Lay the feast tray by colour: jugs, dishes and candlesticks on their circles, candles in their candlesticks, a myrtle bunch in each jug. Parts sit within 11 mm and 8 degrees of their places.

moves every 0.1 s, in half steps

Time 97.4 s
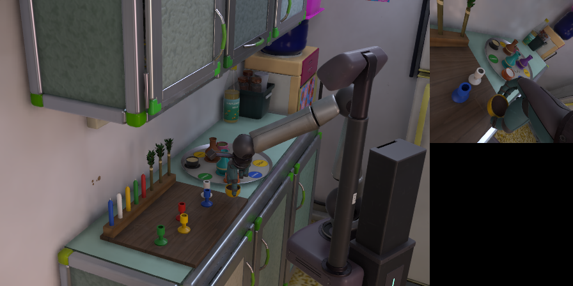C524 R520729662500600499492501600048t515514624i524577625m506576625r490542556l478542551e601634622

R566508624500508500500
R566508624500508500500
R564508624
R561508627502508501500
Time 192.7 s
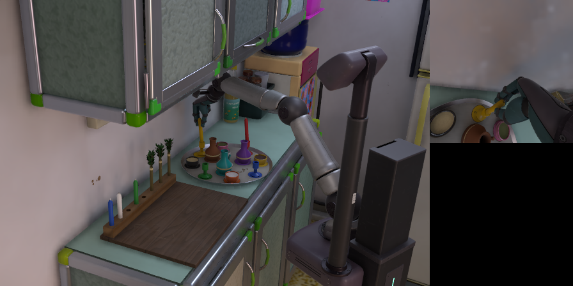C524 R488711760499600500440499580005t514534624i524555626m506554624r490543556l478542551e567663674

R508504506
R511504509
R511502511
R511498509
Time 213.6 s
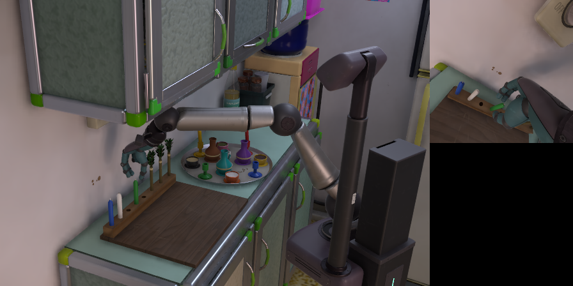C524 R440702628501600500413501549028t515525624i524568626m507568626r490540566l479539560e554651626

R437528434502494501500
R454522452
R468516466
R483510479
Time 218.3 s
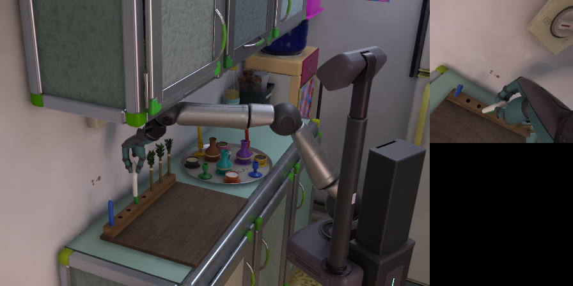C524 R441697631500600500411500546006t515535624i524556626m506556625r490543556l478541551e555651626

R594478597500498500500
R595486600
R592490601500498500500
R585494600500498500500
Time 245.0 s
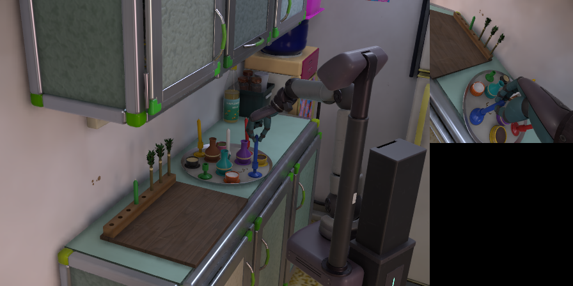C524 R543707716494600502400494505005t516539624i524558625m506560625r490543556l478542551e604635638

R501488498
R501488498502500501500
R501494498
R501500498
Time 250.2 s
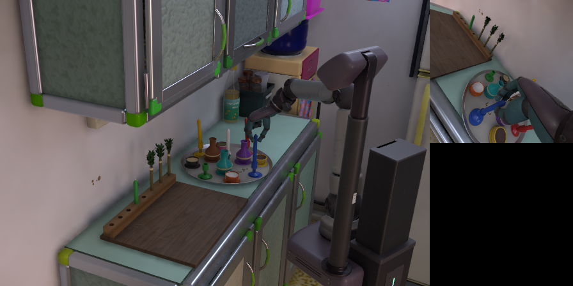C524 R542707717495600502400495505011t516536624i524561625m506563625r490543556l478542551e604636639

R503484500t500498500m500498500r500498503l500498504
R503472500t499497500r500499503l500499503
R501466498i499500500r500498507l501498506
R502468497
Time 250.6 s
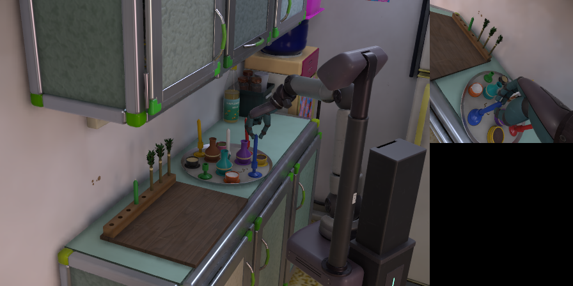C524 R542704717495600502400495505013t515533624i524561625m506561625r490541561l478540556e604635639

Rr500499505l501499504
Rt500503501i500496501m500495500r500499504l500500503
hold
Rt500504500i500495500m500495500
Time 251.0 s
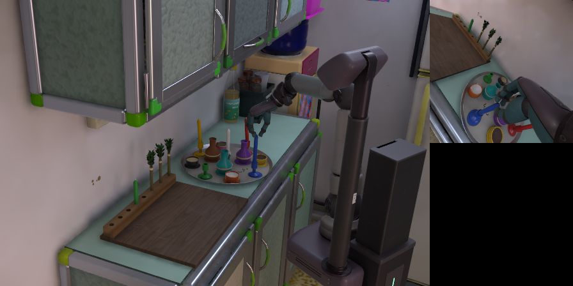C524 R542702717495600502400495505007t515535625i524558626m506557626r490540566l478539559e604635638

R501498498t500506500i500492499m500495500
Rm500495500
Rt500505500m500495500
Rt500504498i499498499m500498498
Rt500507497i499498499m500497497r500501498l501500498
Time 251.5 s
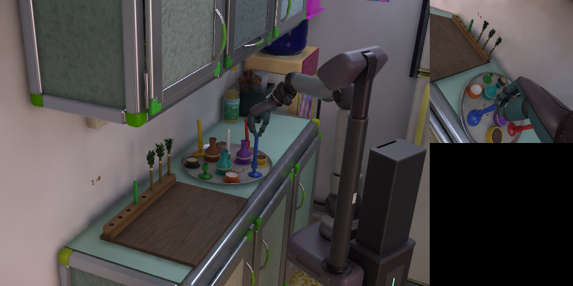C524 R542702717495600502400495505000t515538625i524552625m506554626r490540566l478539559e604635638

R503502500r500500497
R503510500t501509498i499495499m500494499l501500497
R503522500m500495499r500500497
R501530498l500500498
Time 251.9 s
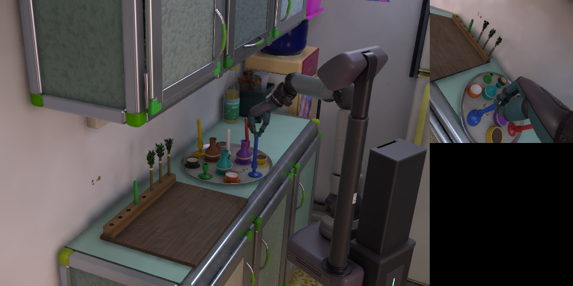C524 R542702717494600502400494505000t516541624i524552626m506549624r490540563l479540556e604635638

R501538498r500501498
R500544500
R503548500
R503542500498500499500
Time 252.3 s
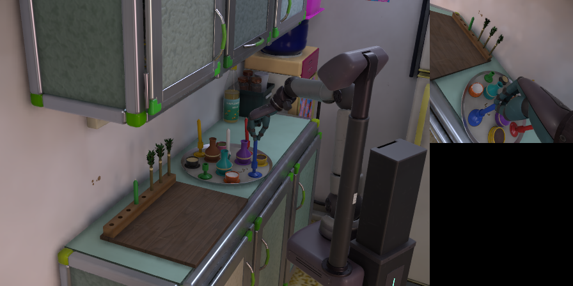C524 R542706717494600502400494505000t515541624i525552626m506548623r490541561l479540556e604635639

R503528500
R503514500
R502500501t500506498i498495498l500501499
R502496501t500503499i499497499m500502501r500500501l500500501
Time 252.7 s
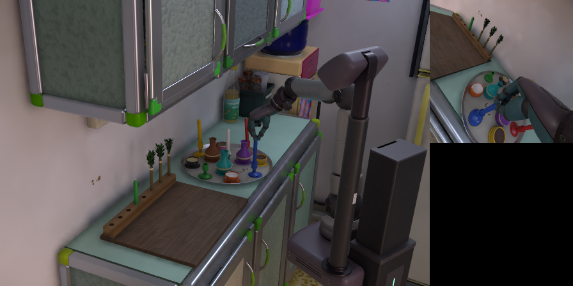C524 R542706717494600502400494505000t515541624i524552626m506549624r490541561l478540555e604635639

R502492501t500497500i500504500m500508502r500500502l500500502
R503492500t500488500i500511499m500514501l500500502
R503490500t500488500i500512500m500515501r500500502l500500502
Ri499511499m500511501r500500502l500500502
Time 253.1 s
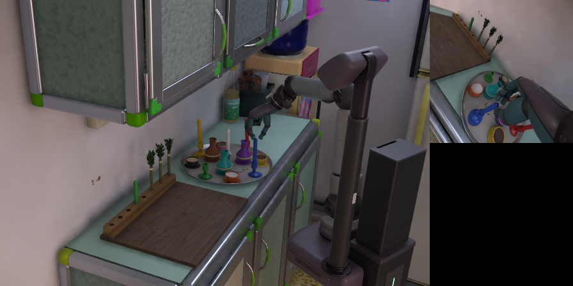C524 R542704717494600502400494505016t515531624i524563626m506563625r490541564l478540558e604635639

Ri499504500m500504501r500500502
Rr500500502
Ri500499500
Rl501499501
hold
R500492497
R498480496
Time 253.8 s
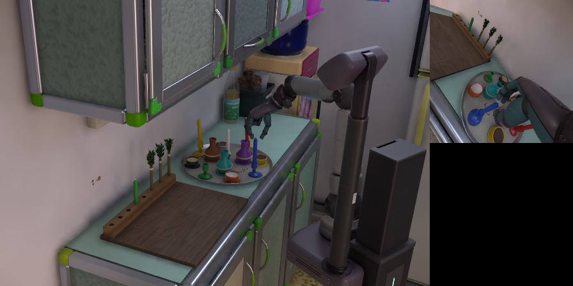C524 R542704717494600502400494505021t515529624i524565625m506565626r490541566l479539560e604635638

R488464486
R472452474
R448452453500498500500
R427460434500496500500
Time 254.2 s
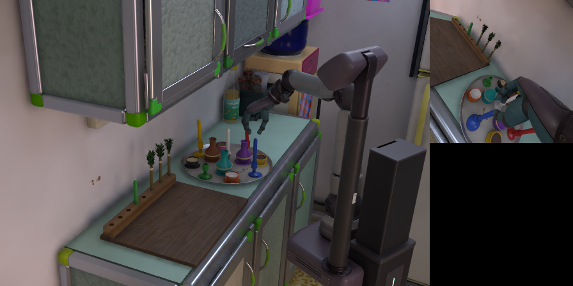C524 R538697714494600502400494505021t515529624i524565625m506565626r490541566l479539560e604635636

R411474419500494500500
R401484412500492500500t500499500i500501500m500501500
R398494409500492500500t500496500i500504500m500504500
R398500409500492497500
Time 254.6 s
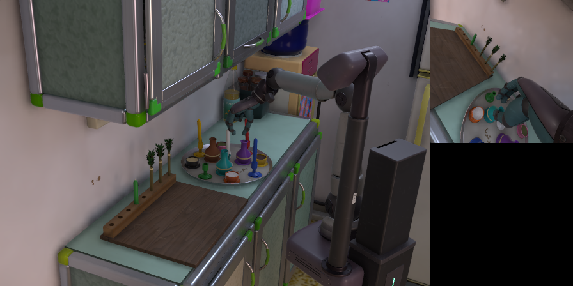C524 R522694700495600501400495501023t515528624i524566625m506566626r490541566l479539560e604634632

R398504409500492497500
R398506409500490497500
R398504409500490500500
R398504409500490500500
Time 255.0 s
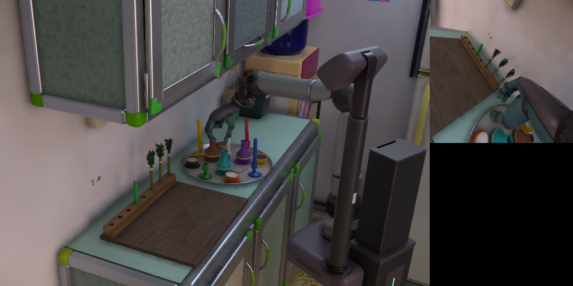C524 R504695685497600501400497496028t515525624i524569625m506569626r490541566l479539560e601635633

R401504406500490500500
R402504405500490500500
R402504405500490500500
R399508408498490499500
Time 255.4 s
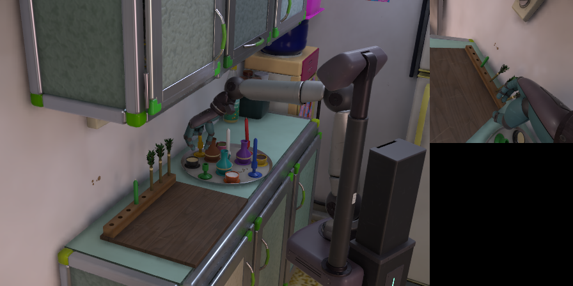C524 R487696670498600501401498490029t515525624i524569625m506569626r490541566l479539560e595636637

R396514415498492499500
R391518422498492499500
R389522428500492500500
R387524431500492500500
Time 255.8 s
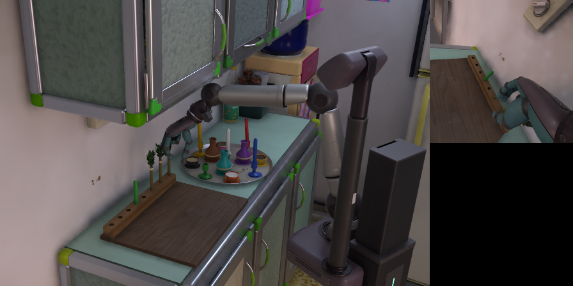C524 R469699656499600500401499485029t515525624i524569625m506569626r490541566l479539560e582640643

R387526434500492500500
R390526436500492500500
R400526443
R415524453500496500500
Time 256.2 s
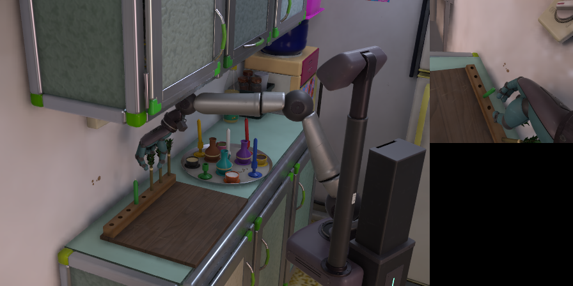C524 R449704645500600500402500480029t515525624i524569625m506569626r490541566l479539560e564648645

R434518465
R453514472
R472508481
R484506491
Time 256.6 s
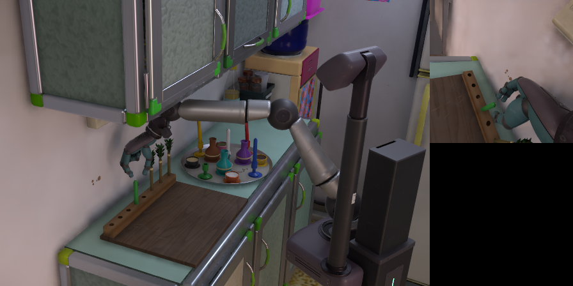C524 R440707640500600500402500480029t515525624i524569625m506569626r490541566l479539560e555654644

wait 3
R503498500
hold
hold
R503500500
R504510501
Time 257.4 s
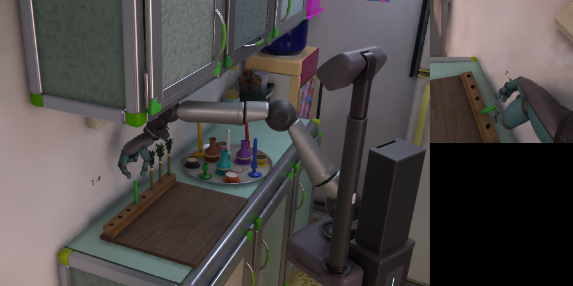C524 R438707640500600500402500480029t515525624i524569625m506569626r490541566l479539560e554655643

R504524501500498500500
R504540501
R504548501
R504546501
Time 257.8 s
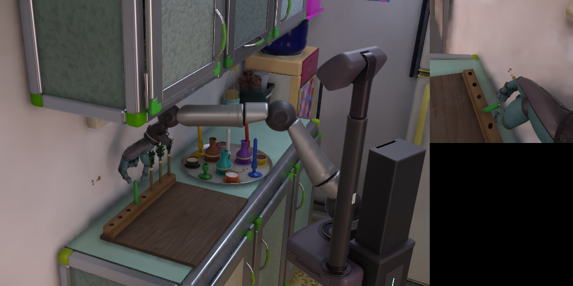C524 R439713640500600500402500479029t515525624i524569625m506569626r490541566l479539560e553655644

R503540500t500505500i500495500m500494499
R503528500
R503518500i500495500
Rt500504500i500495500m500496500
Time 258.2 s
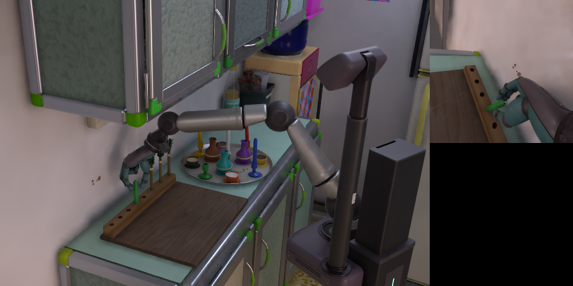C524 R439719640500600500402500479019t515529624i524564625m506563625r490541566l479539560e553656645

Ri500495500m500496500
Rt500503500i500495500m500496500
Rt500504500i500495500m500496500
Ri500495500m500496500
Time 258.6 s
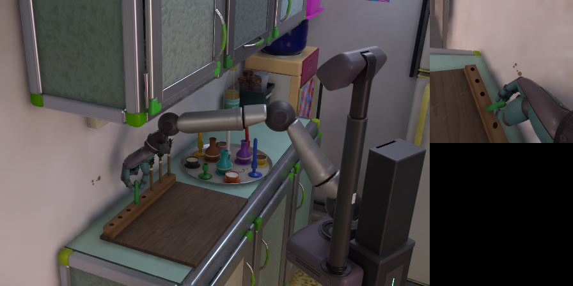C524 R439719640500600500402500479011t516533624i524558626m506559625r490541566l479539560e553656645

Rt499504500i500494500m500496500
Rt499499500i500500499m500495500
Rt500505498i499497498m500499499
Rt501511497i498495498m500497498r500500497l500500498
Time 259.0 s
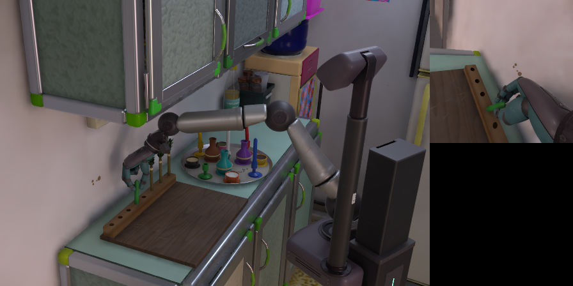C524 R439719640500600500402500479009t515532625i524556625m506556626r490541566l479539560e553656645

Rt501514496i499493498m500496497l501500497
Rt501510497i499495498m500497498r500500497
Rt501510497i499494498r500500497l501501497
Rr500500497
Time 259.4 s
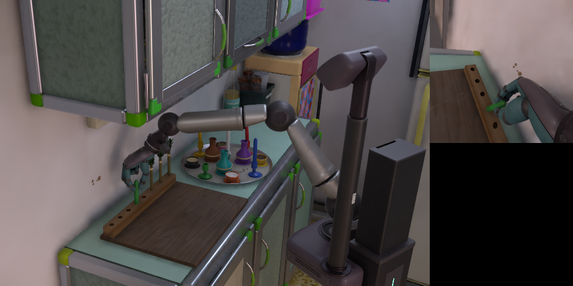C524 R439719640500600500402500479007t515535624i524556625m506557625r490540563l479539557e553656645

Rm500496498l500500498
Rt501510497r500500497l500500498
Rt501511497l500500498
Rr500501497l500501498
